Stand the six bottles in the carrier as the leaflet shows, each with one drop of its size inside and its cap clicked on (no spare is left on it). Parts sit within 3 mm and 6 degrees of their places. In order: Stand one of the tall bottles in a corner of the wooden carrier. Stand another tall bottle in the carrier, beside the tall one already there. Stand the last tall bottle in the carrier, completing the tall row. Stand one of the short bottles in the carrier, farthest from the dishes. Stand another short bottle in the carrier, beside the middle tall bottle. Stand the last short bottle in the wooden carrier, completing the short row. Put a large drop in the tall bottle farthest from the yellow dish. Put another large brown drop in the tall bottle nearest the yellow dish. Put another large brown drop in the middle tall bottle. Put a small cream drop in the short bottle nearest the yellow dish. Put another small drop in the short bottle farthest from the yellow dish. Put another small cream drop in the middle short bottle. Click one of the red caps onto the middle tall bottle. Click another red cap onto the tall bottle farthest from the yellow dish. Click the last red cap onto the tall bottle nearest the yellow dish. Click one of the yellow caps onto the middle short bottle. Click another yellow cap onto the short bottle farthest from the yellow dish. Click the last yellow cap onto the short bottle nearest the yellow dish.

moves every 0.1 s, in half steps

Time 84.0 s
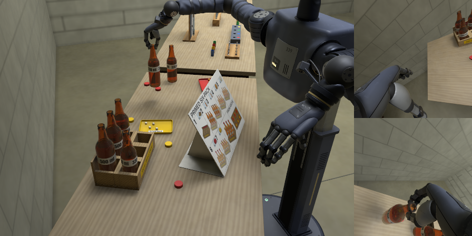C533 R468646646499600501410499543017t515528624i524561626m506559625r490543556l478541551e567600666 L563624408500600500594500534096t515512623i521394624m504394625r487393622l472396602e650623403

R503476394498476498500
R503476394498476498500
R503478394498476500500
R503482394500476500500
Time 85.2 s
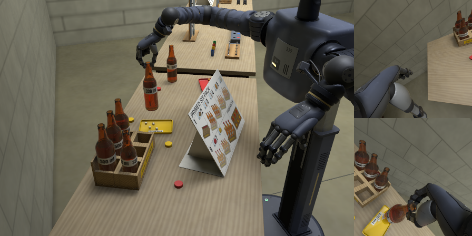C533 R467640579500600500400500491017t515528624i524561626m506559625r490543556l478541551e534608648 L563624408500600500594500534096t515512623i521394624m504394625r487393622l472396602e650623403

R499496394498476500500e442512441
R499494396500476502500e444508436
R499494396500476502500e448506434
R499494394500476500500e451504431
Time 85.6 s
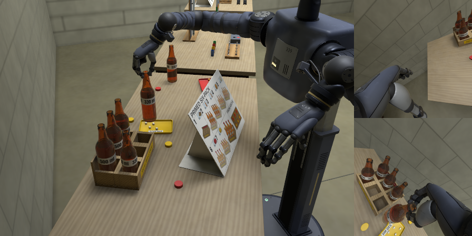C533 R466640552500600500404500470017t515528624i524561626m506559625r490543556l478541551e521610634 L563624408500600500594500534096t515512623i521394624m504394625r487393622l472396602e650623403

R499496394500476500500i497485494m500491496e454504425
R499496396498476500500e459504422
R492500398498476502500e464502423
R484504405500476502500
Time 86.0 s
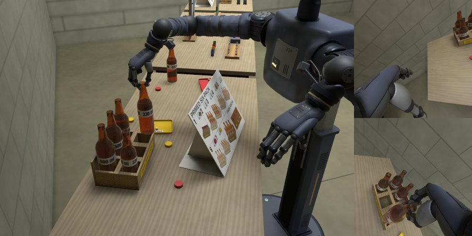C533 R465641529500600500412500453017t515528624i524560626m506559625r490543556l478541551e512611617 L563624408500600500594500534096t515512623i521394624m504394625r487393622l472396602e650623403

R480508416500478502500
R478510428498482500500
R477510444498484500500
R477510461500488502500
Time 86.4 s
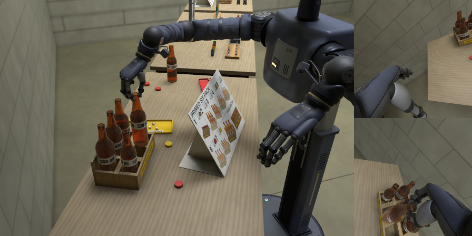C533 R459644514501600500419501441017t515528624i524560626m506559625r490543556l478541551e508613603 L563624408500600500594500534096t515512623i521394624m504394625r487393622l472396602e650623403

R482508476500492502500
R488504487
R495498495
hold
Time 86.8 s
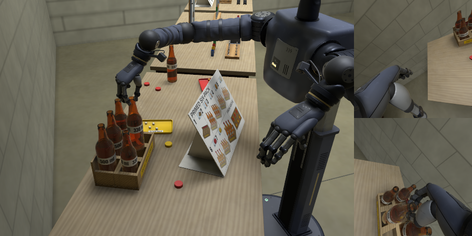C533 R457645511500600500421500439017t515528624i524560626m506559625r490543556l478541551e507613599 L563624408500600500594500534096t515512623i521394624m504394625r487393622l472396602e650623403

hold
hold
hold
R502496502
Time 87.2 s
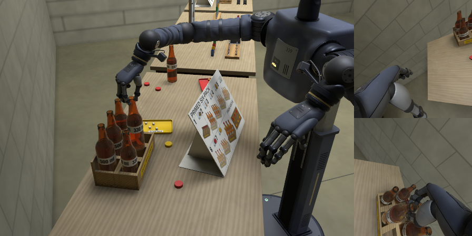C533 R457645511500600500421500439017t515528624i524560626m506559625r490543556l478541551e507613599 L563624408500600500594500534096t515512623i521394624m504394625r487393622l472396602e650623403

R504496503
hold
hold
hold
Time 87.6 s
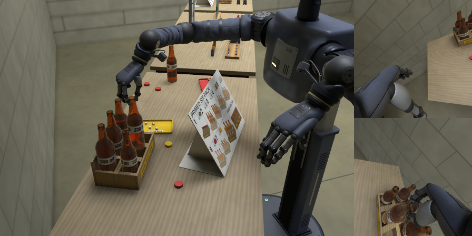C533 R457645511500600500420500439017t515528624i524560626m506559625r490543556l478541551e507613599 L563624408500600500594500534096t515512623i521394624m504394625r487393622l472396602e650623403

hold
hold
hold
R500498502
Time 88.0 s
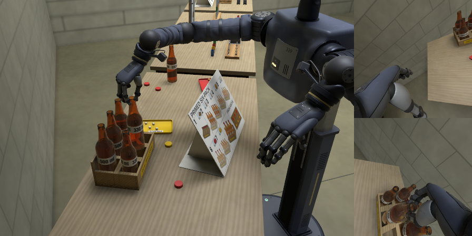C533 R457645511500600500420500439017t515528624i524560626m506559625r490543556l478541551e507613599 L563624408500600500594500534096t515512623i521394624m504394625r487393622l472396602e650623403

R498502502
R498506502
R498508500
R498510500
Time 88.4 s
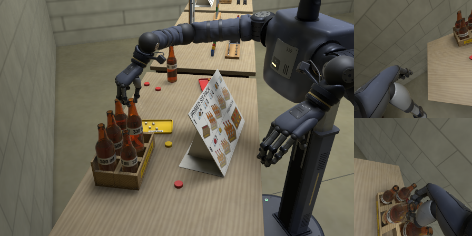C533 R456648511500600500420500439017t515528624i524560626m506559625r490543556l478541551e507614599 L563624408500600500594500534096t515512623i521394624m504394625r487393622l472396602e650623403

R498510500
R500510500
R500510500
R502510502
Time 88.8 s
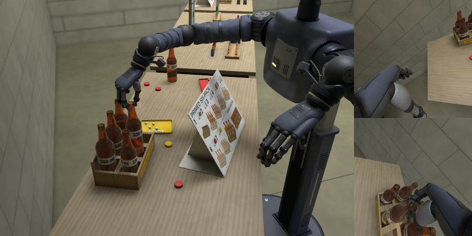C533 R456651511500600500421500439017t515528624i524560626m506559625r490543556l478541551e507616599 L563624408500600500594500534096t515512623i521394624m504394625r487393622l472396602e650623403

R502510502
R502508500
R502504500
R502500500
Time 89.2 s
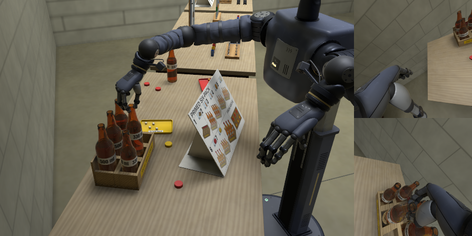C533 R456653511500600500420500439017t515528624i524560626m506559625r490543556l478541551e508617599 L563624408500600500594500534096t515512623i521394624m504394625r487393622l472396602e650623403

Rt504523492
hold
hold
R502506500
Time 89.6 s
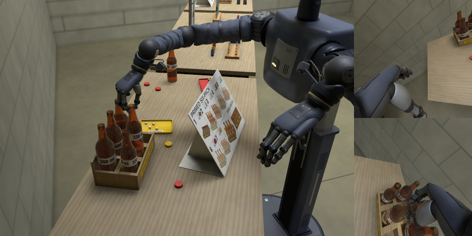C533 R456654511500600500421500439017t516528624i524561626m506559625r490543556l478541551e508618599 L563624408500600500594500534096t515512623i521394624m504394625r487393622l472396602e650623403

R502520500e502504502
R502536500e502512500
R500542500e504518501
R502538500e504518501
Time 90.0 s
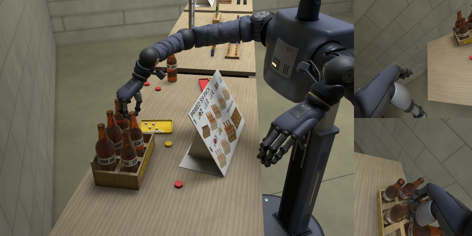C533 R456663511500600500421500439017t516528624i524561626m506559625r490543556l478541551e508621599 L563624408500600500594500534096t515512623i521394624m504394625r487393622l472396602e650623403

R502528500e502512500
R502516500
R502506500t502522492
hold
